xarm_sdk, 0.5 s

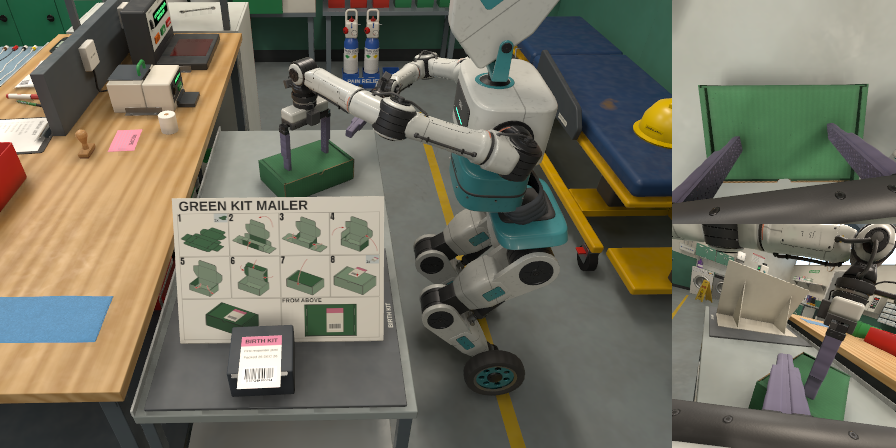R 446 -25 935, 44 89 -11, 89 -42 17, 0. L 571 27 881, 1 -1 -100, -72 -69 0, 128. Base. Camera 442 1328 1691, 3 -78 -63, -100 -3 0
right.set_servo_cartesian([445.9, -24.7, 935.0, 124.4, -78.3, 119.9])
right.set_gripper_position(0)
left.set_servo_cartesian([570.8, 27.1, 880.6, 179.8, -0.7, -46.0])
left.set_gripper_position(848)
base.move(0.0, 0.0, 0.0)

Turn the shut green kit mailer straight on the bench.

right.set_servo_cartesian([446.7, -24.7, 934.4, 124.7, -78.3, 119.6])
left.set_servo_cartesian([575.1, 23.7, 872.6, 180.0, 0.1, -80.4])
left.set_gripper_position(849)
